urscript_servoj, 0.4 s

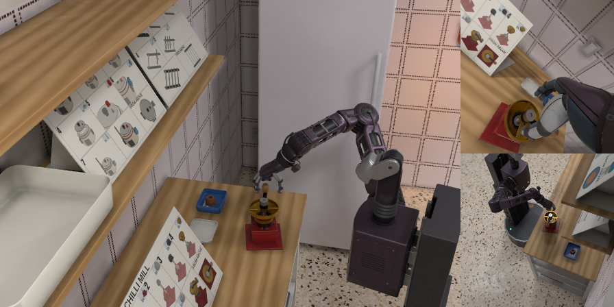R joints 141 48 -119 122 96 -58 55, 445 -106 232, -2 4 -100, 95 32 -1, 60, tips 12 3 104, 20 76 105, 5 76 105, -8 34 55, -18 33 50. Torso joints 597. Base. Camera -122 1212 1281, 40 -75 -53, -89 -46 -3
servoj([2.4594, 0.8422, -2.0825, 2.1277, 1.6677, -1.0139, 0.9560])
rq_move(65)
set_thumb([0.012, 0.003, 0.104])
set_index([0.020, 0.076, 0.105])
set_middle([0.005, 0.076, 0.105])
set_ring([-0.008, 0.034, 0.055])
set_little([-0.018, 0.033, 0.050])
set_torso([0.597])
set_base([0.000, 0.000, 0.0000])

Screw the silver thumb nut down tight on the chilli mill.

servoj([2.4649, 0.8785, -1.9095, 2.1236, 1.9695, -1.0217, 0.6834])
rq_move(66)
set_little([-0.017, 0.033, 0.050])
set_base([0.000, 0.000, 0.0003])
